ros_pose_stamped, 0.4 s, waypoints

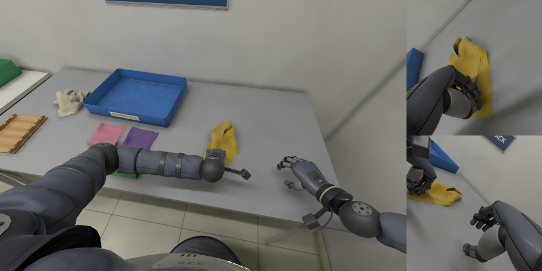R 412 -223 106, 37 20 -91, 80 42 42, 40, tips 15 20 124, 21 74 126, 4 74 125, -13 75 122, -28 77 110. L 451 5 15, 4 0 -100, -100 6 -4, 5, tips 16 -37 124, 21 -57 125, 4 -58 125, -13 -58 122, -28 -60 109. Base. Head 10 52. Camera 124 13 642, 61 11 -79, 17 -98 0
right_pose: {position: {x: 0.4125, y: -0.2229, z: 0.1065}, orientation: {x: 0.506, y: 0.835, z: 0.185, w: 0.112}}
right_gripper: {position: 0.0396}
right_thumb: {thumb_x: 0.0146, thumb_y: 0.0196, thumb_z: 0.1242}
right_index: {index_x: 0.0211, index_y: 0.0740, index_z: 0.1255}
right_middle: {middle_x: 0.0036, middle_y: 0.0744, middle_z: 0.1255}
right_ring: {ring_x: -0.0128, ring_y: 0.0749, ring_z: 0.1216}
right_little: {little_x: -0.0279, little_y: 0.0767, little_z: 0.1096}
left_pose: {position: {x: 0.4508, y: 0.0052, z: 0.0149}, orientation: {x: -0.687, y: 0.726, z: -0.014, w: 0.014}}
left_gripper: {position: 0.0051}
left_thumb: {thumb_x: 0.0155, thumb_y: -0.0374, thumb_z: 0.1237}
left_index: {index_x: 0.0210, index_y: -0.0574, index_z: 0.1254}
left_middle: {middle_x: 0.0039, middle_y: -0.0575, middle_z: 0.1255}
left_ring: {ring_x: -0.0128, ring_y: -0.0581, ring_z: 0.1216}
left_little: {little_x: -0.0276, little_y: -0.0602, little_z: 0.1093}
base: {forward: 0.0000, left: 0.0000, turn_left: 0.000}
head: {pan: 0.175, tilt: 0.909}

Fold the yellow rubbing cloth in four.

right_pose: {position: {x: 0.4136, y: -0.2233, z: 0.1063}, orientation: {x: 0.506, y: 0.835, z: 0.185, w: 0.112}}
right_gripper: {position: 0.0399}
right_thumb: {thumb_x: 0.0147, thumb_y: 0.0193, thumb_z: 0.1249}
right_index: {index_x: 0.0210, index_y: 0.0736, index_z: 0.1255}
right_middle: {middle_x: 0.0036, middle_y: 0.0745, middle_z: 0.1254}
right_ring: {ring_x: -0.0128, ring_y: 0.0741, ring_z: 0.1216}
right_little: {little_x: -0.0279, little_y: 0.0769, little_z: 0.1096}
left_pose: {position: {x: 0.4202, y: -0.0008, z: 0.0118}, orientation: {x: -0.687, y: 0.726, z: -0.012, w: 0.013}}
left_gripper: {position: 0.0083}
left_thumb: {thumb_x: 0.0163, thumb_y: -0.0341, thumb_z: 0.1246}
left_index: {index_x: 0.0210, index_y: -0.0580, index_z: 0.1252}
left_middle: {middle_x: 0.0039, middle_y: -0.0576, middle_z: 0.1250}
left_ring: {ring_x: -0.0128, ring_y: -0.0589, ring_z: 0.1216}
base: {forward: 0.0000, left: 0.0000, turn_left: -0.001}
head: {pan: 0.177, tilt: 0.909}
